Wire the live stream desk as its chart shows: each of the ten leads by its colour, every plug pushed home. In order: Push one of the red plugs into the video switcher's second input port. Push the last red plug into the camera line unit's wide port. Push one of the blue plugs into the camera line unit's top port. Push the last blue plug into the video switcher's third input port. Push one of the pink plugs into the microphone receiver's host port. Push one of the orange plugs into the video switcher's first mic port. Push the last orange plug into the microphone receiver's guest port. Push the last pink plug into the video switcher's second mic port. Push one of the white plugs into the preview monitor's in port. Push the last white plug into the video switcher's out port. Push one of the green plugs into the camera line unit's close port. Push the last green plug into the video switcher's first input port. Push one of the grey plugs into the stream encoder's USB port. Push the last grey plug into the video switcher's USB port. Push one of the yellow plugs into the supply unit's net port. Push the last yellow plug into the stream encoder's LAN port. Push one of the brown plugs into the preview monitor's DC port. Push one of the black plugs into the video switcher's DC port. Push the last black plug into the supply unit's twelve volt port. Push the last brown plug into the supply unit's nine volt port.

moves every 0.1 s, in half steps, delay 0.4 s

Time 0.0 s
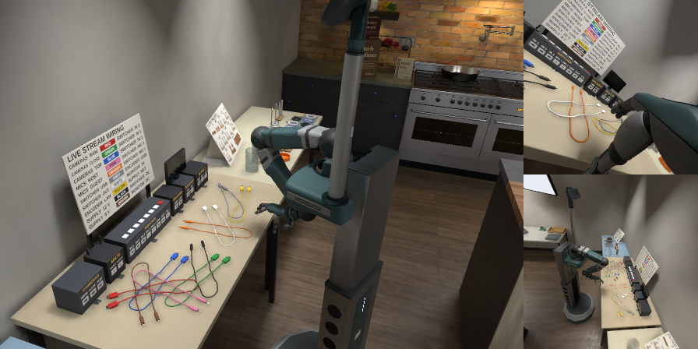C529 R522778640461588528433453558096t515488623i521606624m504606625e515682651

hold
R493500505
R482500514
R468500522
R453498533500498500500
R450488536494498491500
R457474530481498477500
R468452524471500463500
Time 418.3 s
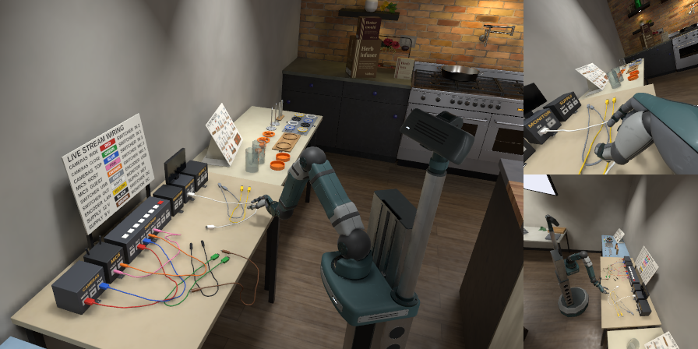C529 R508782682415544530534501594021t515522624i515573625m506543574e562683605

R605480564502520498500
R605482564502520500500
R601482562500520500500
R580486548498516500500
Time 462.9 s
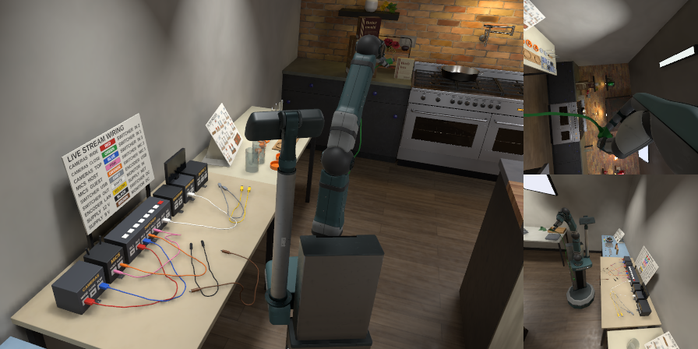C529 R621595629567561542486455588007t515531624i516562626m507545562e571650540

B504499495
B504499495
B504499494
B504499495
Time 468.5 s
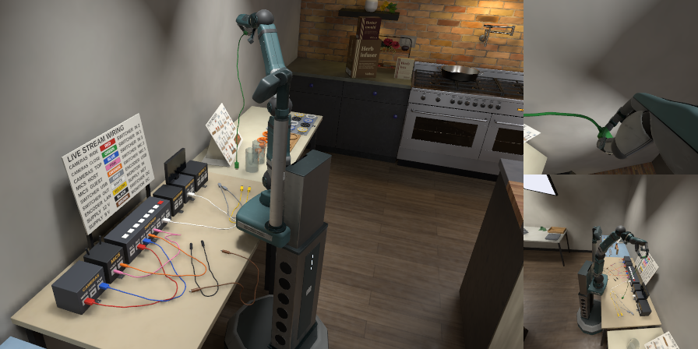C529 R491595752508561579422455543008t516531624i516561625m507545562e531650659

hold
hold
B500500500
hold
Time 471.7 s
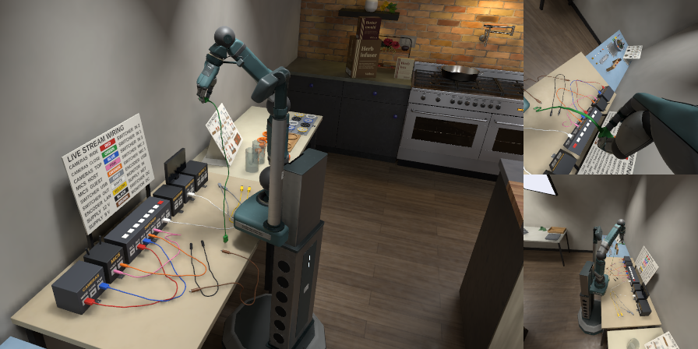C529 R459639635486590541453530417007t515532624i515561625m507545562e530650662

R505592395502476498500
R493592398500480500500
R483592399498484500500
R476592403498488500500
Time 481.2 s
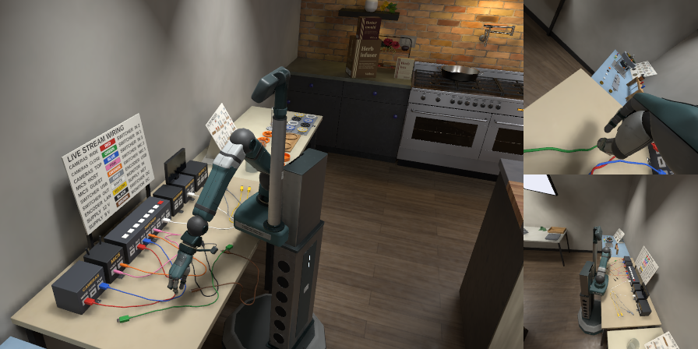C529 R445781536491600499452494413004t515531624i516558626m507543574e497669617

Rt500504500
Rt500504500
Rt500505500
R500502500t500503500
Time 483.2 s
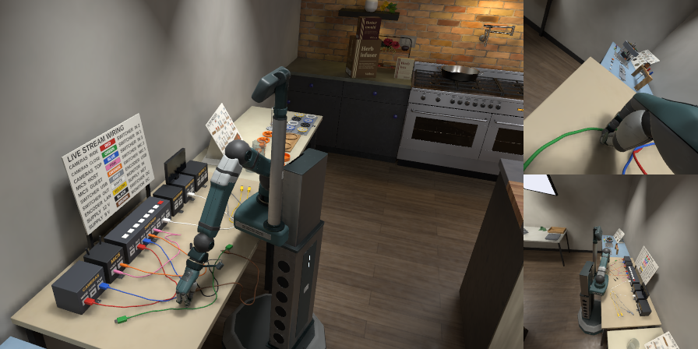C529 R448802536498600496445495417000t515539625i517549625m507543569e492680608

R480500457t504509497m500501498
R480500457i497494497
R480502457i498492496
R480502459498498502500
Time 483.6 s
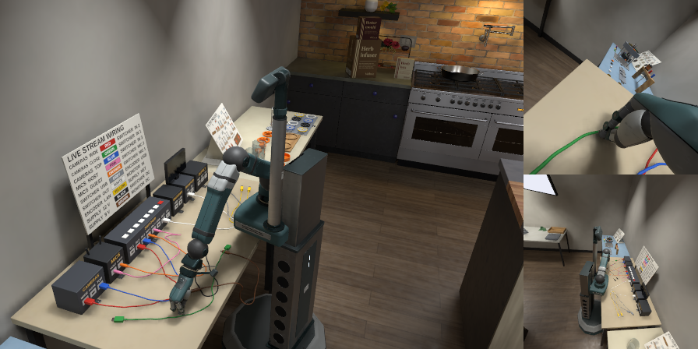C529 R444802527498600496445495417000t512548622i522542622m507544565e490685604

R480502459m500500499
R480502457
R480502457500500500500
R482500461
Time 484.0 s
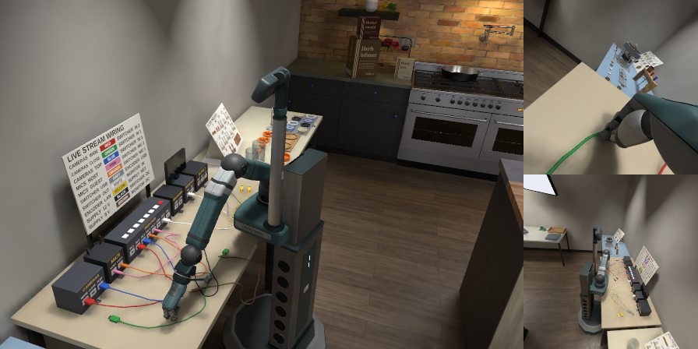C529 R440802518498600496446496416000t508548622i518543623m507545563e488690600

R486490468
R488480478
R493464487
R497456496
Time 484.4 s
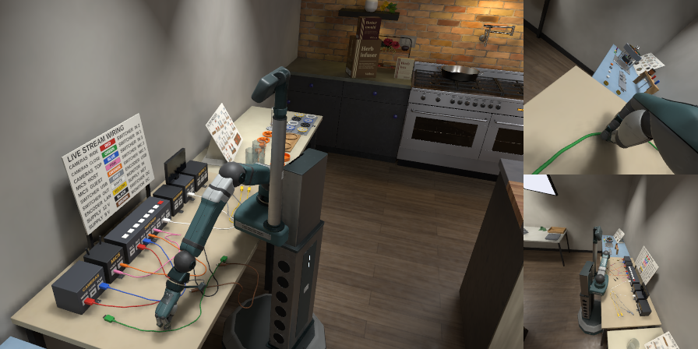C529 R436802508497600496447495415000t508548622i518542622m507545563e487698596

R500452500
R500456502500500500500t508496502i499508503m500500501
R500464500t507495502m500499505
R500474500m500498507
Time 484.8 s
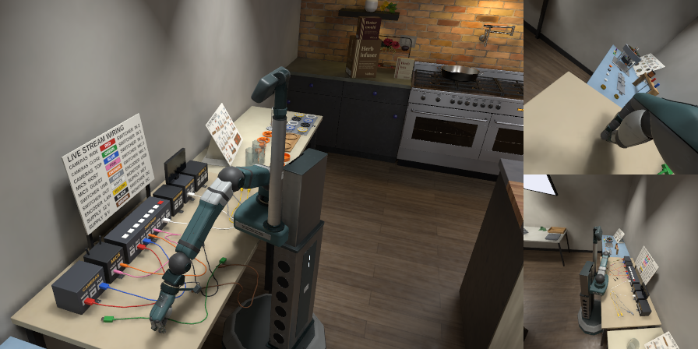C529 R433798503498600496447495415000t508548622i518543623m507545563e486700595

R500486500t506496501i500505502m500499508
Rm500500506
Rt505496501m500500504
Ri500506502
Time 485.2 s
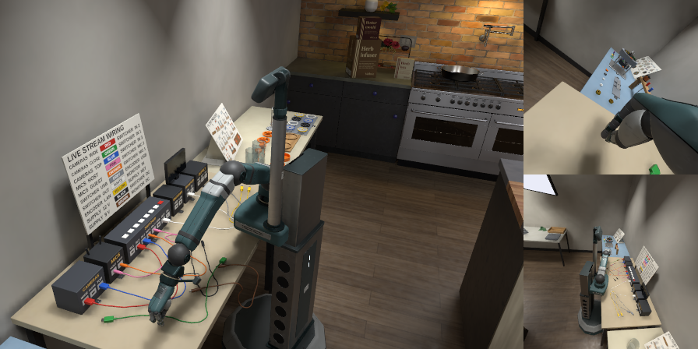C529 R433789503497600496447495415000t508546623i518546624m506545564e488695597

Ri501505502
Rt505497501m500500501
hold
Rt504499500i501503501m500500499
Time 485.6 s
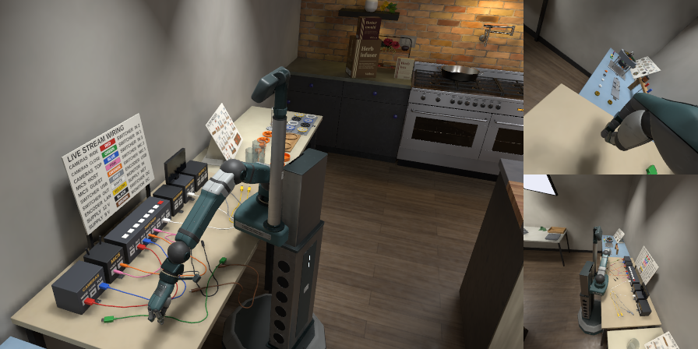C529 R433787503497600496447495415000t508546622i518546624m506544573e488694598

R502498502i502503501m500500498
R505492507491510496500t503494501i501507502m500500499
R509482517480522490500t502483502i500518504m500500501
R515470528464538482500t501476502i499525504
R521460539451550475500t502478501i498521501
R524456542443552468500i498514499m500500501
R524460542443548466500t502494501i498506499
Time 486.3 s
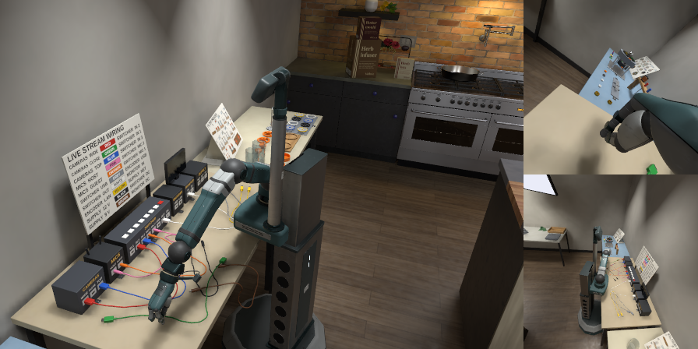C529 R434787503499600493444494417000t509546621i521546624m506543572e488693598

R520470533452536470500t502499501i498502499
R515478524465524478500i498500499
R508490511482512489500
R505496503t501501500
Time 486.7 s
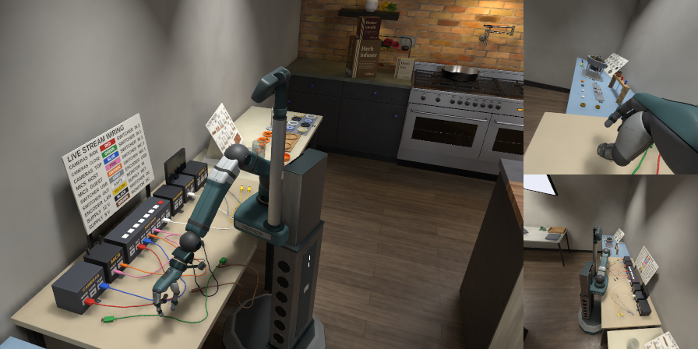C529 R438778510508591459419482445020t512522623i519571627m506543574e492680606

R502500500i499500500
R500500500500500500500t502501500
Ri499499500
hold
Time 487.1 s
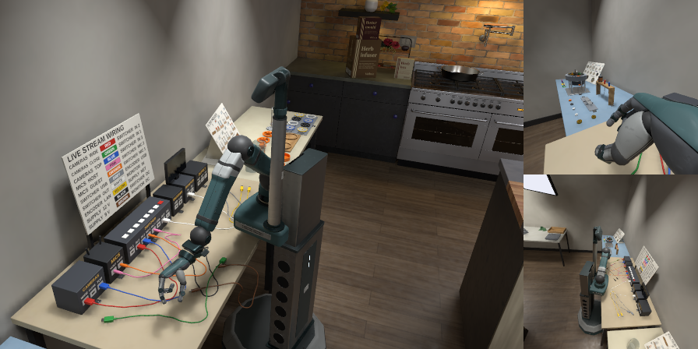C529 R441773514511575434407484467023t513520624i517573626m506543574e494675610

B498500497
B493500491
R502500500 B487500484
B481500477
R500500500 B476501470
B471501463
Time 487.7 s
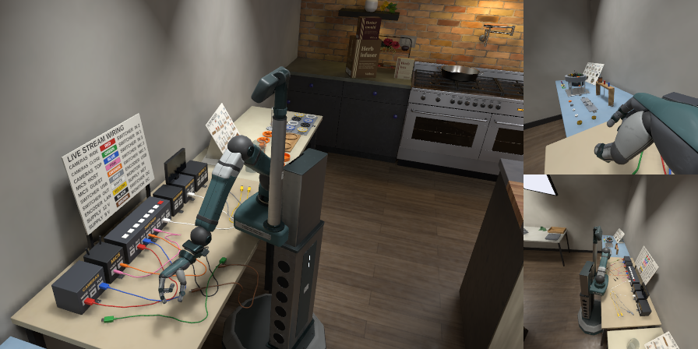C529 R441773514511574434407484467021t515521624i515572626m506543574e494675610

B466501458
B461502452
R500500502 B457502446
B453503441
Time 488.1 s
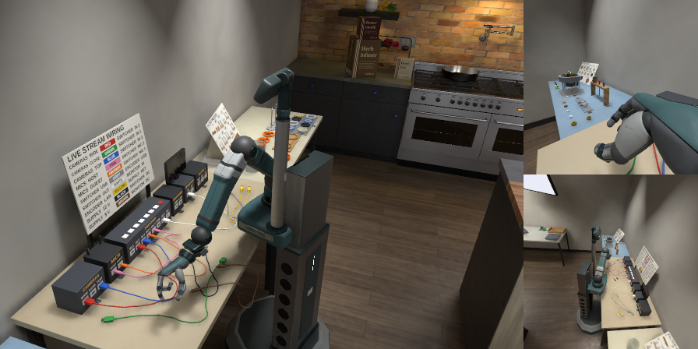C529 R438773517506574433405484474021t515521624i515572626m506543574e498675609

B448503436
B445503432
B442504429
B439504424
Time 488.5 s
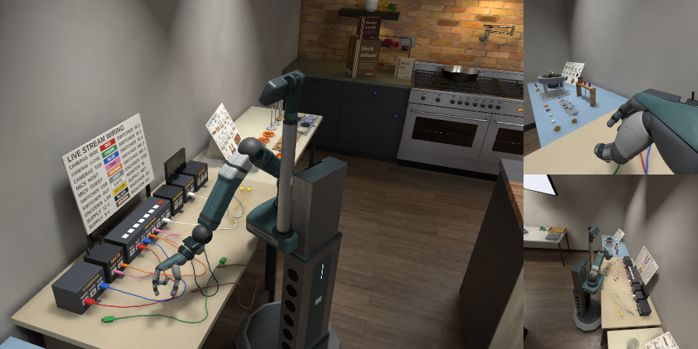C529 R433773523496574433402484487021t515521624i515572626m506543574e505675606

B437505422
R500500500 B435505419
B434505418
B433505418
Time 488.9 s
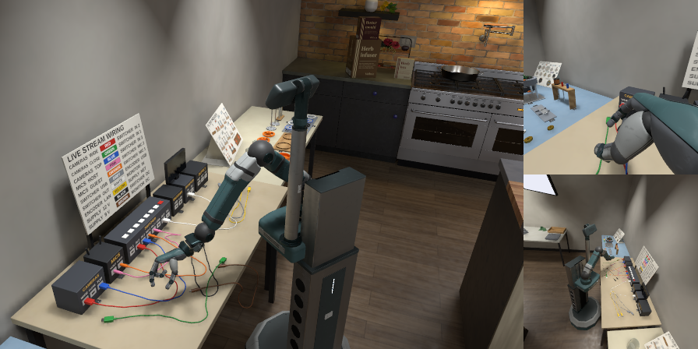C529 R427773533483574435402484508021t515521624i515572626m506543574e514675600

B433506416
B432506416
B433506418
B433505419
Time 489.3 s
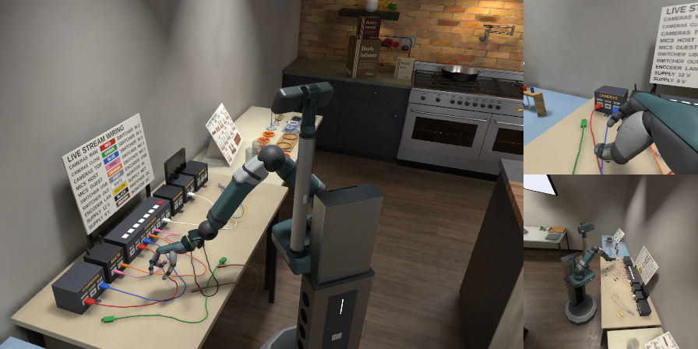C529 R423773546468574442406484531021t515521624i515572626m506543574e524675589

B435505421
B437505422
B440505425
B442505428
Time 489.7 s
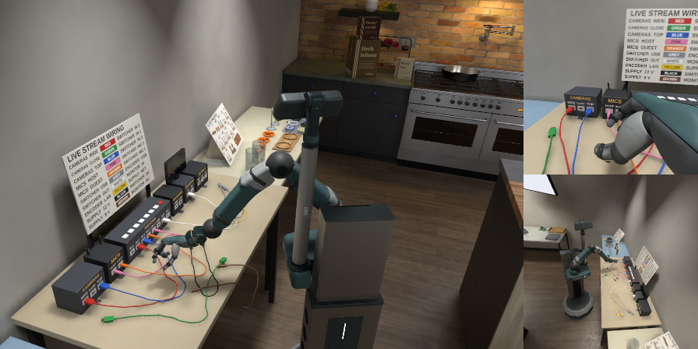C529 R422773561454574452418484554021t515521624i515572626m506543574e531675577

B445504433
B448504438
R500500500 B452504442
B456503447
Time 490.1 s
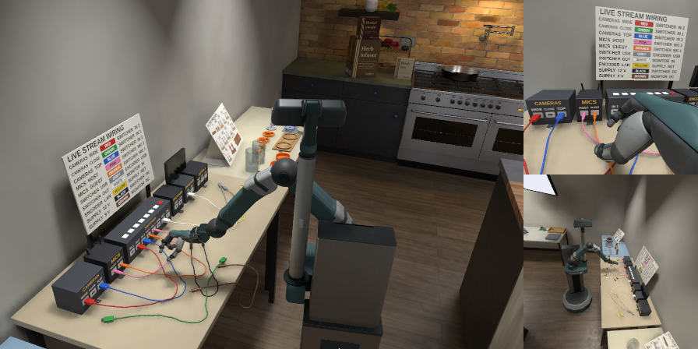C529 R425773574444574464433484572021t515521624i515572626m506543574e534675564

B462503455
R500500500 B466502460
B471502468
B476502474
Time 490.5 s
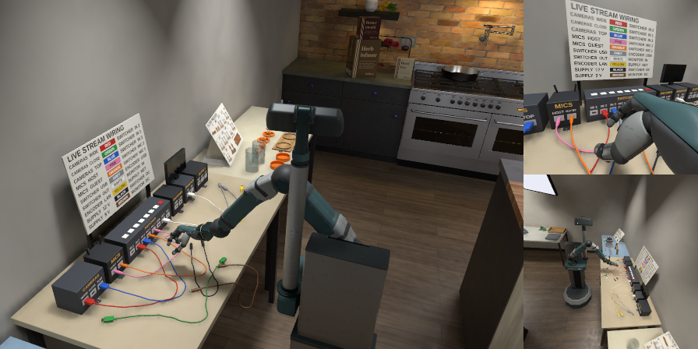C529 R429773584438574476449484584021t515521624i515572626m506543574e534675552

R500500500 B482501481
B487501488
R498500498 B492501493
B496501497
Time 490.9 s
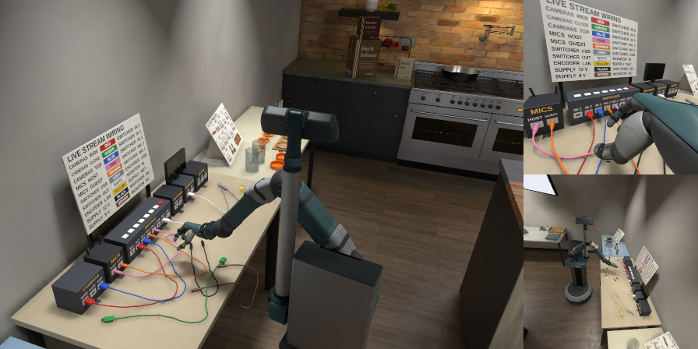C529 R434773591435574485461484591021t515521624i515572626m506543574e533675545

B492501499
R502498502 B482501498
B470501502
B459500508
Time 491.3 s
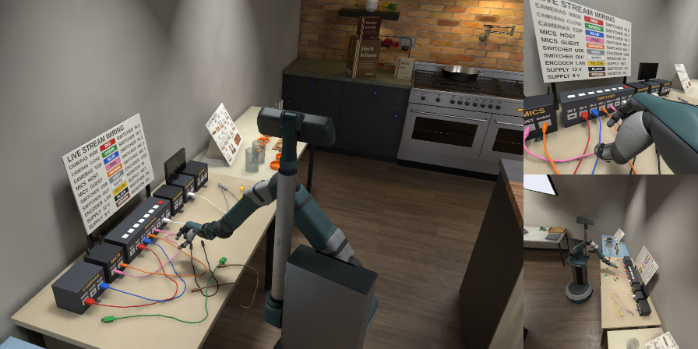C529 R434773591434574488465484592021t515521624i515572626m506543574e532676541

B450500510
B443500509
B438499509
B435499509
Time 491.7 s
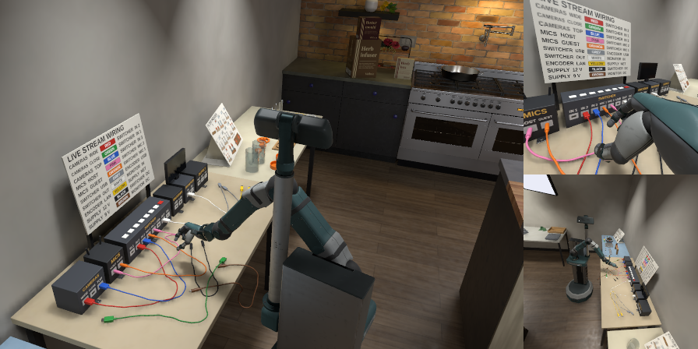C529 R432773588434574489466484593021t515521624i515572626m506543574e529675536

B434498507
B436498506
B440498505
B446498503
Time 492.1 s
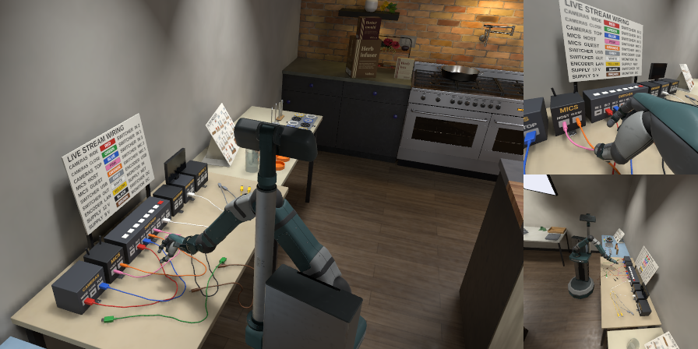C529 R419773567434574488466484593021t515521624i515572626m506543574e516675515

B454498502
B464498500
B475499498
B487499497
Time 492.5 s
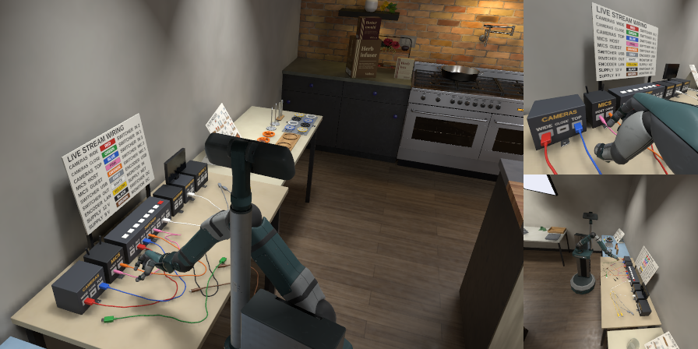C529 R403773542434574488465484592021t515521624i515572626m506543574e501675491

hold
hold
hold
hold
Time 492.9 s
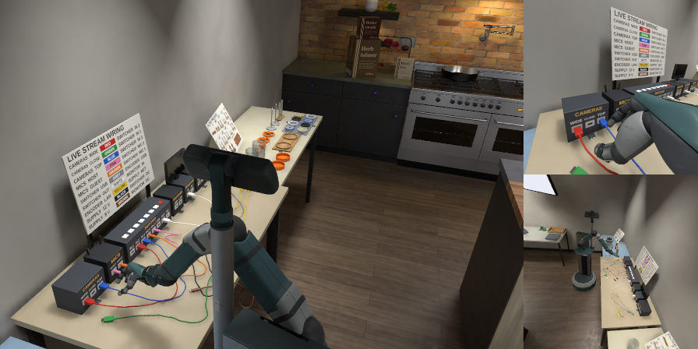C529 R394773527434574487464484592021t515521624i515572626m506543574e492675477

R511520494490508514500 B500500500
R524546489481518530500
R534572484472524546500
R539586479467524553500
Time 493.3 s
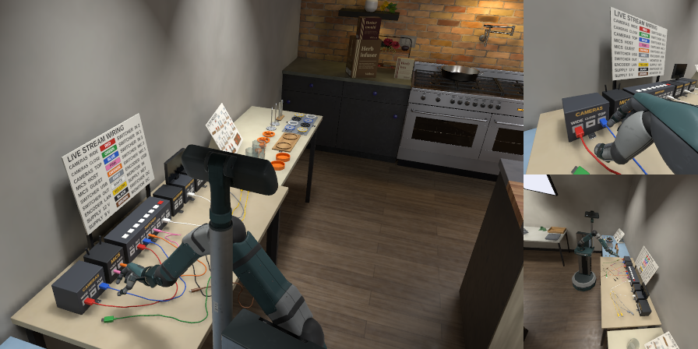C529 R394773527434574488464484592021t515521624i515572626m506543574e492675476

R530576484475516539500
R517550493486508521500
R507526497494504509500
hold
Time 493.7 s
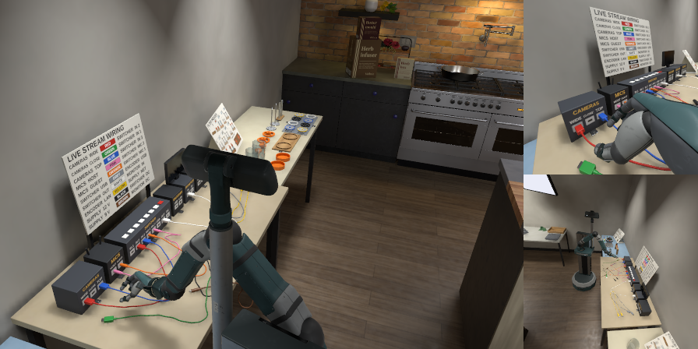C529 R398781524420558487477490597021t515521624i515572626m506543574e488681479

hold
hold
R473510495500496498500
R443524490500492498500
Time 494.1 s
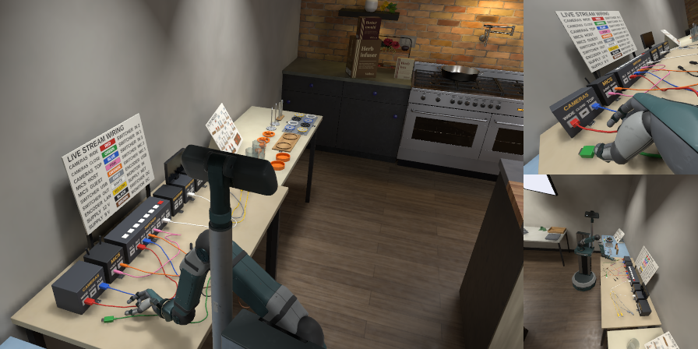C529 R402792522409540488487499599021t515521624i515572626m506543574e481692483

R429538489501492496500
R435544490501492496500
R458536492
R483524495500498500500
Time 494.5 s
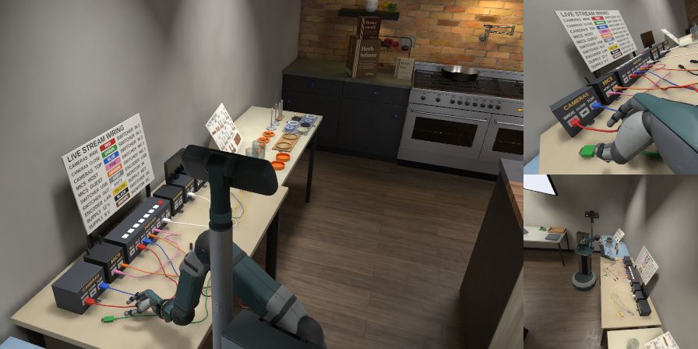C529 R399793522409540487486500599021t515521624i515572626m506543574e480693483

R496512499
hold
hold
Ri499500500
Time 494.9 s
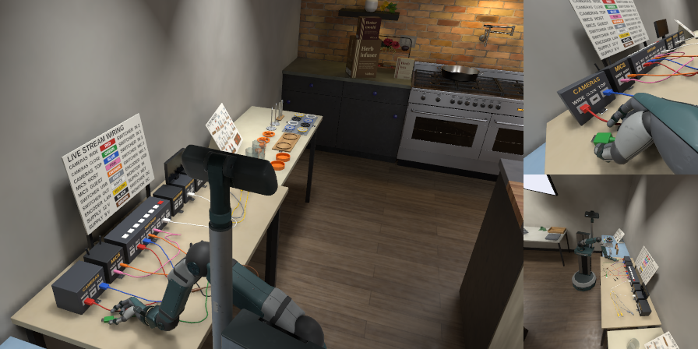C529 R386801519411542482480500598021t515521624i515572625m506543574e474703482

Rt500504500i500495500
hold
Rt500504500i500494500
Rt500504500i500494500
Ri500495500
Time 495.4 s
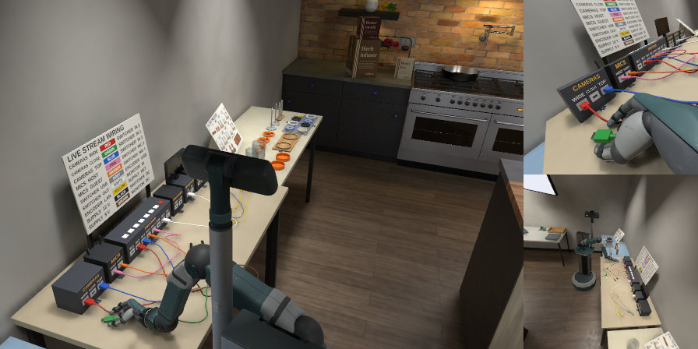C529 R386803519411542482480499598021t515521624i515572626m506543574e473704482

Rt499504500i500494500
Rt499504500i500494500
Rt499504500i500494500
Rt500505499i501493498
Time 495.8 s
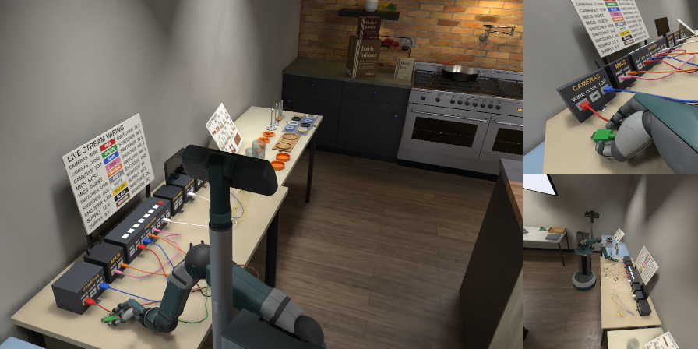C529 R386803519411542482480500598013t516526624i515565626m507543574e473704482

Rt501517495i503482493m500500497
Rt503527490i505473488
Rt503530489i505472487m500500497
Rt503529489m500500497
